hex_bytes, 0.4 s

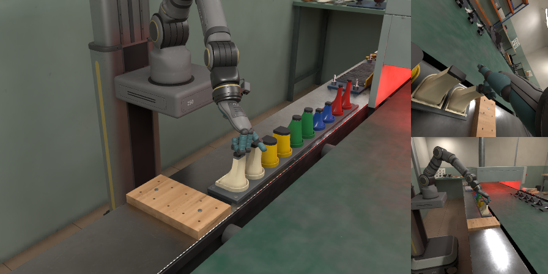R 61 437 805, -19 98 -9, 47 1 -88, 0, tips 53 81 67, 19 42 61, 4 42 63. Base. Camera 1277, 0 44 90, 100 0 0

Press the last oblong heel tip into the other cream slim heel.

8217E689C800800800FFF800800800800800800800800800800800800
